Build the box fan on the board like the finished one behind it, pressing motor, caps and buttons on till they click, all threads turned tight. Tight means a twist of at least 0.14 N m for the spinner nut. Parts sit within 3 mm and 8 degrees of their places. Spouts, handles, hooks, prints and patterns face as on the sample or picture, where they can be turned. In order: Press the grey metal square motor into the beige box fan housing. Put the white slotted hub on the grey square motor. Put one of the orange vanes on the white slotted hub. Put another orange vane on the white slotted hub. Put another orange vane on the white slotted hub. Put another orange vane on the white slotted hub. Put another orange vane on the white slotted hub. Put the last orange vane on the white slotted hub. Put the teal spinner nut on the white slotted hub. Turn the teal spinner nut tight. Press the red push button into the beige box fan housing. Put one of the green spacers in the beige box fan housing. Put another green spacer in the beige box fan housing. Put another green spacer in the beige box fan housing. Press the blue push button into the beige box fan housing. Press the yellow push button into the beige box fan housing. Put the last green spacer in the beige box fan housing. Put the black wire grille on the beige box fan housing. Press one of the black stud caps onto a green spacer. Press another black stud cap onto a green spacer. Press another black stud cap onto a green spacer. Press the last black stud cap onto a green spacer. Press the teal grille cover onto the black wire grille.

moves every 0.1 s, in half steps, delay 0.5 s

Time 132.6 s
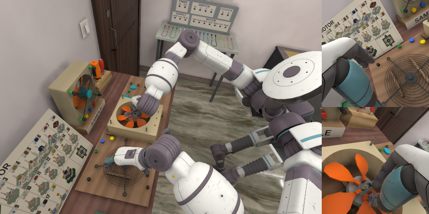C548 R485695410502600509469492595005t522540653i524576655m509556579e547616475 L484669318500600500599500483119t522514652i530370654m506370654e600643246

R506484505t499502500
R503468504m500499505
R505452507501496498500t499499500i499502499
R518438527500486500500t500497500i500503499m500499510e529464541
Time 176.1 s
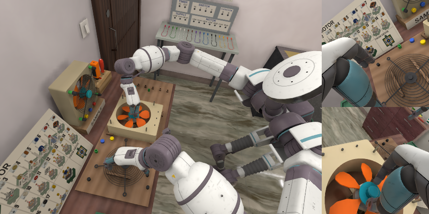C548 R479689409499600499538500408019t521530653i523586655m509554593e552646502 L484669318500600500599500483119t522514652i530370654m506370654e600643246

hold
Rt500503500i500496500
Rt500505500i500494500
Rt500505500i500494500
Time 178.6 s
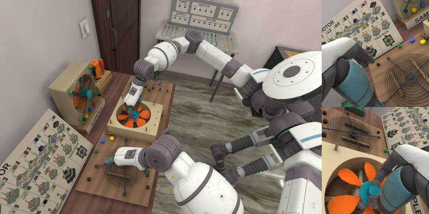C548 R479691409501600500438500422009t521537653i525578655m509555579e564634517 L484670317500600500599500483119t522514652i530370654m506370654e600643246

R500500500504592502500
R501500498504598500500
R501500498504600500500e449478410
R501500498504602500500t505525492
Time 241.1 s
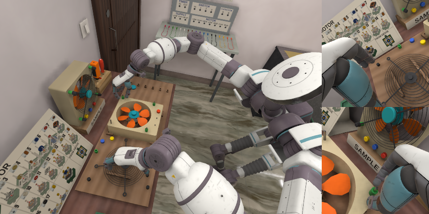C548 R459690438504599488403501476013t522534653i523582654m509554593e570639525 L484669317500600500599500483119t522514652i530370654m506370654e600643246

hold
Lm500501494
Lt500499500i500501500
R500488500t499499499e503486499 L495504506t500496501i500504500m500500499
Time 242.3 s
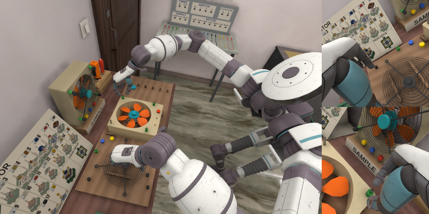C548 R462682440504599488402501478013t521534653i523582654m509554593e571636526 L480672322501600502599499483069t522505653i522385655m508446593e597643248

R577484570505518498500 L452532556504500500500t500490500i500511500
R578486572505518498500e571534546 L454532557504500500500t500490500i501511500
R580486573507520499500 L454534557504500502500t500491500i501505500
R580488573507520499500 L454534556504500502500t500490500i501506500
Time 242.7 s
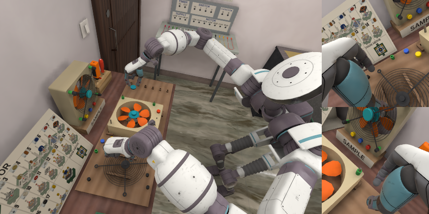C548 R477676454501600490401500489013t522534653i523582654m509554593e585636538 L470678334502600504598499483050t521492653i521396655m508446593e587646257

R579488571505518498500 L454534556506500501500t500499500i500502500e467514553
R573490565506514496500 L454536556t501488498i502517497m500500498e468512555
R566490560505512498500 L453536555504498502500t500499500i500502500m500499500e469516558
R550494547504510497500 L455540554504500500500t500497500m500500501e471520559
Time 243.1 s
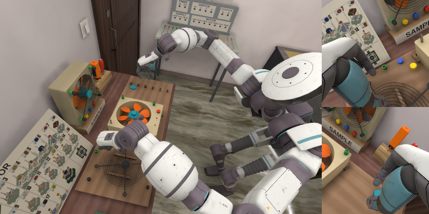C548 R493673470500600494400500503013t522534653i523582654m509554593e600641548 L460686346503600508598499483032t521480653i522409655m509446593e577649268

R535496533504506497500 L457538550504500500500m500500501
R518498518 L464538540t499499500
R506500505501502498500 L474536530
L486528515501500503500t500499500
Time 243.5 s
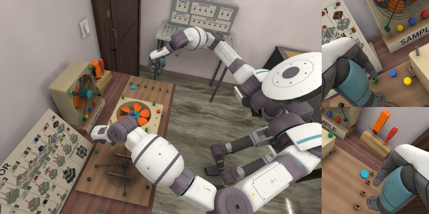C548 R510670484499600498401499515013t522534653i523582654m509554593e616647556 L450693358503599511598499482017t522470653i524420654m509446592e569653281

L495524506
L498516499502500501500
R500500500 L500508500
hold
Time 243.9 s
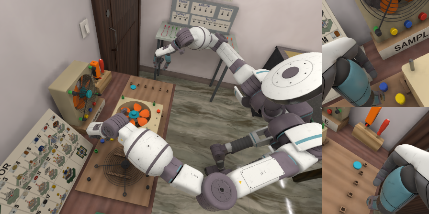C548 R516669491500600500402500519013t522534653i523582654m509554593e624650559 L442701368503599513598499483020t521470653i523415655m509446593e563657294

hold
L503508499
L503518499
L501524498
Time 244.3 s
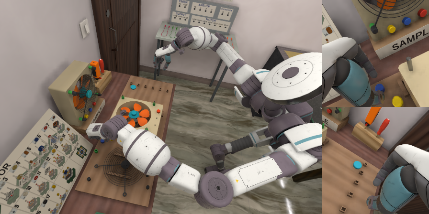C548 R516669490500600500402500520013t522534653i523582654m509554593e624650559 L440706370503599514598500482019t521469653i523415655m509446593e562660296

L500522500
L500514500
hold
hold
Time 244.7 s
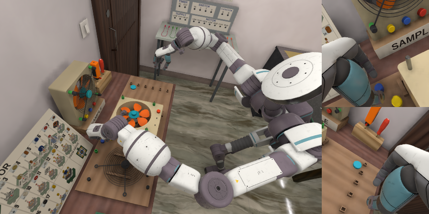C548 R516669491500600500402500520013t522534653i523582654m509554593e624650559 L441707370503599514598500482019t521469653i523415655m509446593e562661296

Lt500496500i500504500
Lt500495500i500505500
Lt500495500i500505500
Lt500496500i501506500
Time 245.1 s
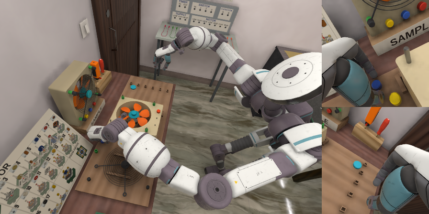C548 R516669491500600500402500520013t522534653i523582654m509554593e624650559 L441711370503599514598500482019t521469653i523415655m509446593e563663296

Lt500496500i501505500
Lt500496500i501506500
Lt500499500i500503500
Lt500497499i500504499m500500499
Lt500492497i501508497m500500496
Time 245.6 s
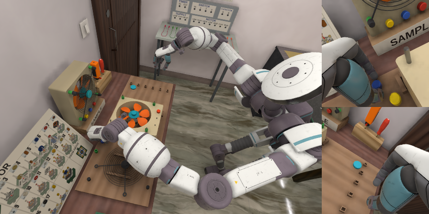C548 R516669491500600500402500520013t522534653i523582654m509554593e624650559 L441711370503599514598500482012t522465653i523419655m509446593e563663296

Lt501488496i502511496
Lt501489497m500500496
Lt502489497i502511497m500500496
Lm500500496
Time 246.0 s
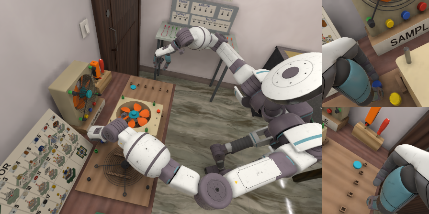C548 R516669491500600500402500520013t522534653i523582654m509554593e624650559 L441710370503599514598500482008t522463654i524423655m509446593e563663296

Lm500500496
hold
L500488500m500500496
L502468501e498476499
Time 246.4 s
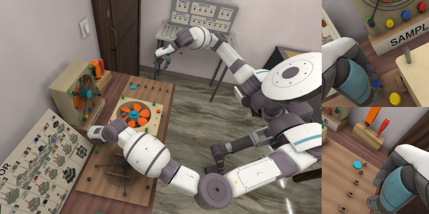C548 R516669491500600500402500520013t522534653i523582654m509554593e624650559 L441711370503599514598500482006t521461653i524425654m509446588e563663296

L510442503m500500496
L522420509
L541414516m500499498
L559420525e512456470
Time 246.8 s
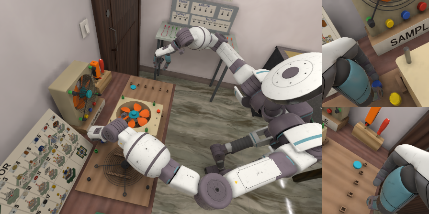C548 R516669491500600500402500520013t522534653i523582654m509554593e624650559 L441710370503599514598500482006t521461652i524425655m509445584e563663296

L574434530e515458465
L585444536e518466464
L590458538e516476468
L592464539e518478469
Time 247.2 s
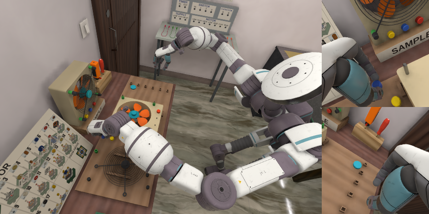C548 R516669491500600500402500520013t522534653i523582654m509554593e624650559 L444697371502599514598500483006t521461652i524425655m509445580e563657294

L597476539e515482474
L598480542e512484479
L599488543e511486483
L599496543e509488487
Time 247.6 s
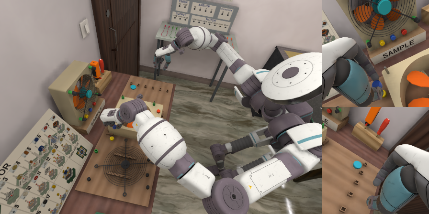C548 R516669491500600500402500520013t522534653i523582654m509554593e624650559 L460683378502599514598501483006t521461652i524425655m509444579e566649287

L599500543e507490490
L599508543e503496495
L592516539e502500496
L579526535e499502502
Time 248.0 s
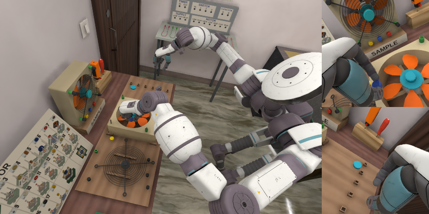C548 R516670491500600500402500520013t522534653i523582654m509554593e624650559 L481678387502599514599501483006t521461652i524425655m509444579e570645280

L556528526
L533534514
L511526505
L502514501
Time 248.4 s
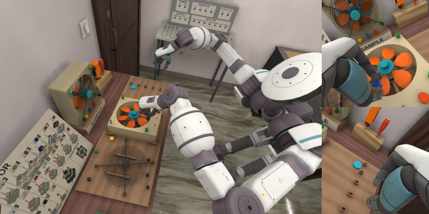C548 R516670491500600500402500520013t522534653i523582654m509554593e624650559 L502678396502599514598501483006t521461652i524425655m509444579e572643278

hold
hold
hold
L500502500501500503500
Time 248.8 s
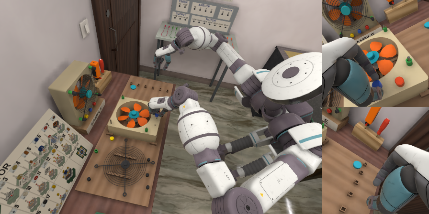C548 R516669491500600500402500520013t522534653i523582654m509554593e624650559 L512684401502599514598500483006t521461652i524425655m509444579e572644278

L502506501499500506500
L504510502
L504510502t503489498
L502512501
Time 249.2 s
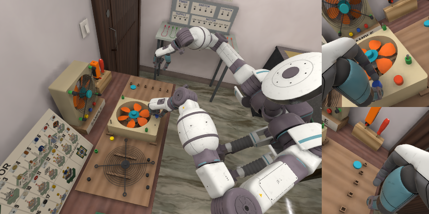C548 R516669491500600500402500520013t522534653i523582654m509554593e624650559 L512685401503599514598500482006t521461652i524425655m509444579e572645278

L500512500
L498512499
L498510499
L500508500
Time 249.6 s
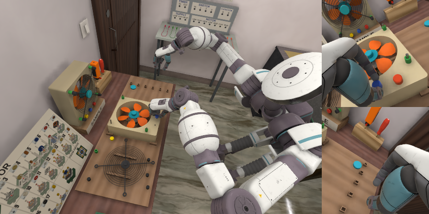C548 R516669491500600500402500520013t522534653i523582654m509554593e624650559 L513687401500599513598502482006t522461652i524425655m509444579e572646278

hold
hold
Lt501490497i501510497
Lt500496499i500504499
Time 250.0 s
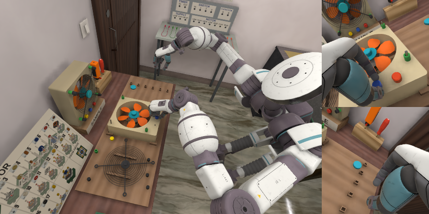C548 R516669491500600500402500520013t522534653i523582654m509554593e624650559 L513689401500599513598502482006t523461653i524425655m509444579e572647277

Lt500501500i501500500
Li500499500
Lt500501500
Li500499500
Lt501502500i500498500
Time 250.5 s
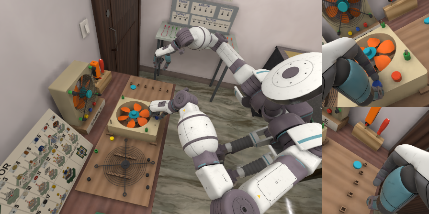C548 R516669491500600500402500520013t522534653i523582654m509554593e624650559 L513690401500599513598502482006t523461653i524425655m509444579e572648277

Lt501504500i500496500
hold
Lt499502500i499497500m500501506
Lt499500500m500502509
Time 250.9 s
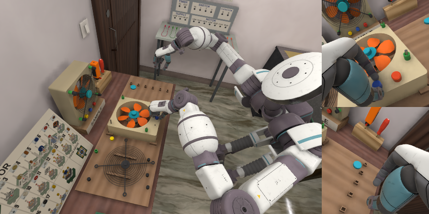C548 R516669491500600500402500520013t522534653i523582654m509554593e624650559 L513690401500599513598502482009t522463653i524423655m509444579e572648277

L500492500m500502509
L503482499m500502505
L510478498t499500500m500500503e504480497
L518480496m500500503
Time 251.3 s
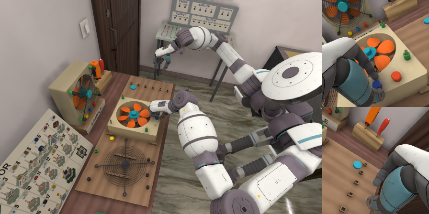C548 R516669491500600500402500520013t522534653i523582654m509554593e624650559 L513690401500599513598502482014t523466653i524419655m509444579e572648277

L525486495501500498500
L528494494m500499502
L519502494499500497500m500499502
L511506496499500497500
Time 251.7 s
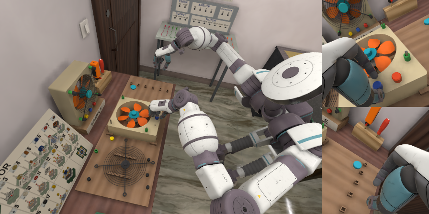C548 R516669491500600500402500520013t522534653i523582654m509554593e624650559 L513688401500599513598502482014t522467653i523418655m509447589e572647277

L504512497m500499501
L500518500501500498500
L500522500
L502526501
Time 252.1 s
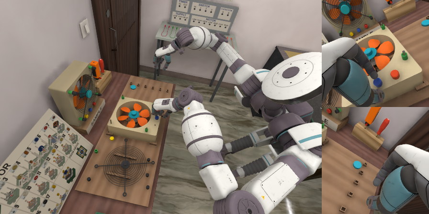C548 R516669491500600500402500520013t522534653i523582654m509554593e624650559 L518685400501599514598502483014t521467653i523418655m509447591e573645275

L502534501
L500540500i500498500
L500544500
L502544501i499497501e497512501
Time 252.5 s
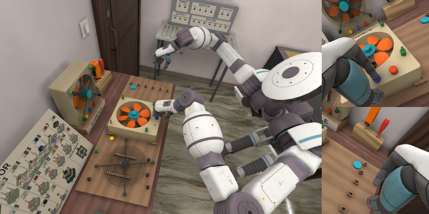C548 R516669491500600500402500520013t522534653i523582654m509554593e624650559 L519687399502599514598501483014t521467653i523418655m509446593e573646275

L502524501i499497502e496496507
L502496501
L499490502i499497502
L499490502
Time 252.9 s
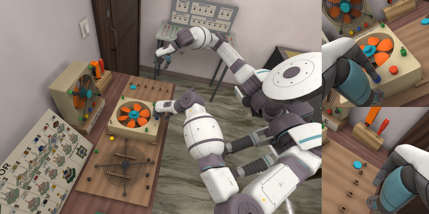C548 R517669490500600500402500520013t522534653i523582654m509554593e624650559 L519687399499599515598503483014t521467653i523419654m509446593e574648274

Li500501500
hold
Li500502499
L493488496
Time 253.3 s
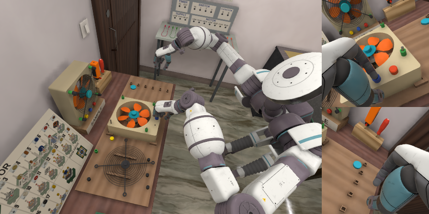C548 R516669491500600500402500520013t522534653i523582654m509554593e624650559 L519687399500599514598502483015t521467653i523418655m509446593e574646274

L481472493
L458458486t500503500i500497500
L432452475e502478501
L413454468t500502500e500480504
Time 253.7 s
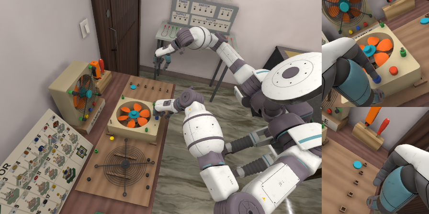C548 R516669491500600500402500520013t522534653i523582654m509554593e624650559 L519686399502599514598500483015t521467653i523416656m509446593e573645275

L405458466e498482508
L402468464
L400474463
L398488463
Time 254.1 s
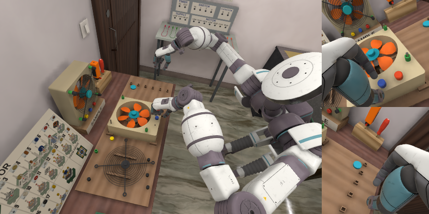C548 R516669491500600500402500520013t522534653i523582654m509554593e624650559 L515681398502599514598500482015t521467653i523417655m509446593e573643275

L397496464e487500522
L400514463
L403526465
L411548469
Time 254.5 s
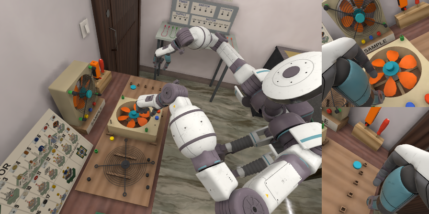C548 R516669491500600500402500520013t522534653i523582654m509554593e624649559 L495671391503599514598500482019t521469653i523415655m509446593e573640277

L422568472
L439590479e487542518
L456600485e489544513
L472600493e496548504
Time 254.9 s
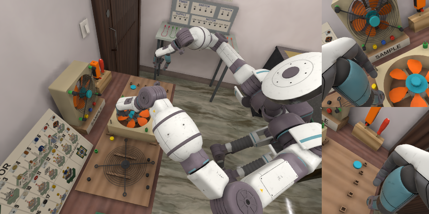C548 R516670491500600500402500520013t522534653i523582654m509554593e624650559 L473670382503599514598499482019t521469653i523415655m509446593e570641282

L486594497e496548503
L495572497e501538498
L500552500e501526498
L500528500
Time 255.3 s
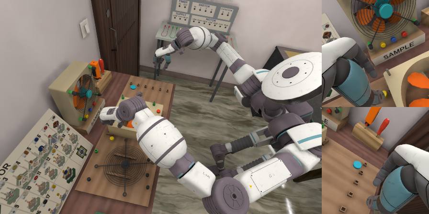C548 R516669491500600500402500520013t522534653i523582654m509554593e624650559 L457684376503599514598499482019t521469653i523415655m509446593e566649287

hold
hold
hold
L501508498
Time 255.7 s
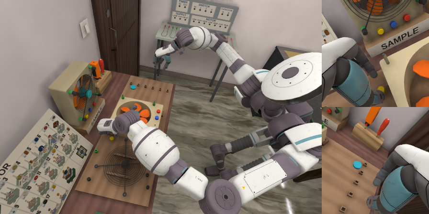C548 R516669491500600500402500520013t522534653i523582654m509554593e624650559 L452703375503599514598500482019t521469653i523415655m509446593e566658288

L503518499
L500522500
L500518500
L500512500
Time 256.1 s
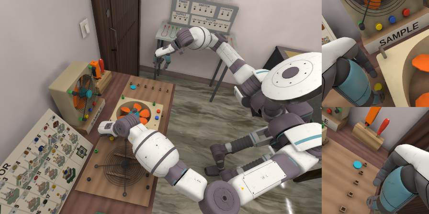C548 R516669491500600500402500520013t522534653i523582654m509554593e624650559 L452707375502599514598500483019t521469653i523415655m509446593e566660288

hold
hold
Lt500497500i500502500
Lt500494500i500506500
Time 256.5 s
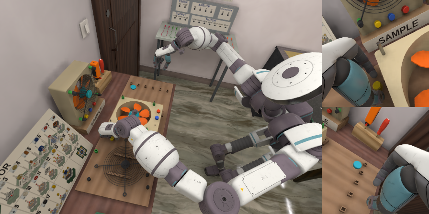C548 R516669491500600500402500520013t522534653i523582654m509554593e624650559 L453709375502599514598500483019t521469653i523415655m509446593e566662288

hold
Lt500495500i501506500
Lt500496500i501506500
Lt500496500i501506500
Lt500500499i500502500
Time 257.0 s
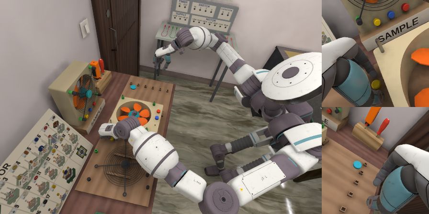C548 R516669491500600500402500520013t522534653i523582654m509554593e624650559 L453711374502599514598500483018t521469653i523415655m509446593e566663288

Lt500495498i500505498m500500499
Lt501491497i501509497m500501496
Lt501488497i502511496
Lm500500496
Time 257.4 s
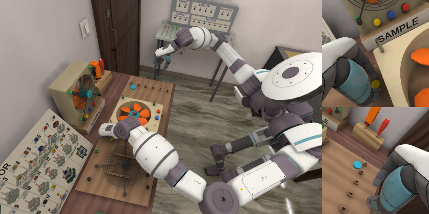C548 R516669491500600500402500520013t522534653i523582654m509554593e624650559 L453711375502599514598500483008t521463653i524422655m509446593e566663288

Lm500500496
Lm500500496
Lm500500496
hold
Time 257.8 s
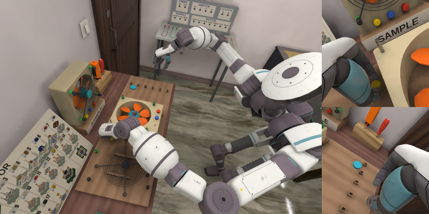C548 R516669491500600500402500520013t522534653i523582654m509554593e624650559 L453711375502599514598500483007t521462653i524424655m509446592e566663288

L500496500m500500496
L502476501
L502452501m500500496
L506422501e498456499
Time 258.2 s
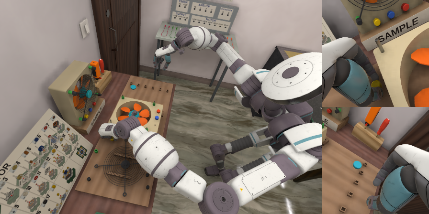C548 R516669491500600500402500520013t522534653i523582654m509554593e624650559 L453711375502599514598500483006t521462653i524425654m509446586e566663288

L513402502498500499500e497444501
L524392505t502489497m500498499e502442496
L538398510e508448488
L556406512e512452479
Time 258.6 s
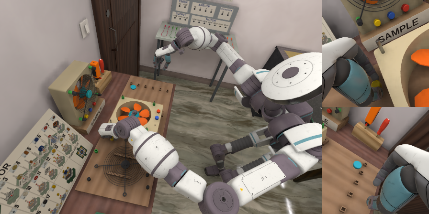C548 R516669491500600500402500520013t522534653i523582654m509554593e624650559 L453709375502599514598500483006t521462653i524425654m509446582e566662288

L574422517e519456471
L590446520e521466466
L600466523e523480462
L607494522501500498500e526494457
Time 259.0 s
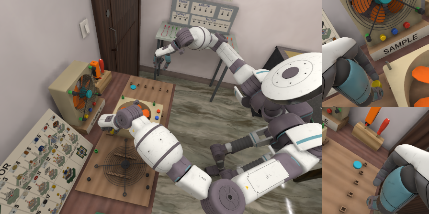C548 R516669491500600500402500520013t522534653i523582654m509554593e624650559 L456690375502599514598500483006t521462653i524425654m509445579e566652287

L606510524e523498462
L606528524e521504466
L602538524
L592548521
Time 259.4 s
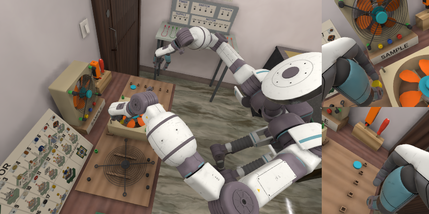C548 R516669491500600500402500520013t522534653i523582654m509554593e624650559 L471673379502599514598501483007t522461653i524425654m509444579e570642281

L575552520
L549548513
L524538505e504512493
L508522502
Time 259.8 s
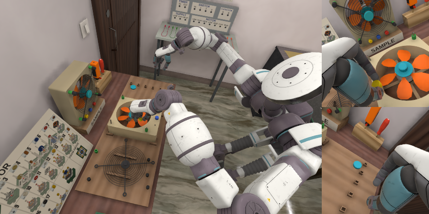C548 R516669491500600500402500520013t522534653i523582654m509554593e624650559 L493674384501599514599501483007t522461653i524425654m509444579e575642272

hold
hold
hold
L500502500499500502500
